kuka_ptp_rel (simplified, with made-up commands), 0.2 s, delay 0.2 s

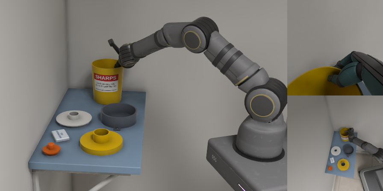R joints 48 49 -14 73 112 -34 -14, 315 -609 126, 40 -68 -62, -87 -50 0, 0, tips 13 34 104, 19 42 105, 3 44 105. Torso joints 490. Base. Camera 748 865 652, -32 -86 -39, -94 33 4

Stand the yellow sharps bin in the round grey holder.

PTP_REL {A1 -0.54, A2 -3.64, A3 0.84, A4 2.02, A5 0.67, A6 -1.16, A7 -2.08}
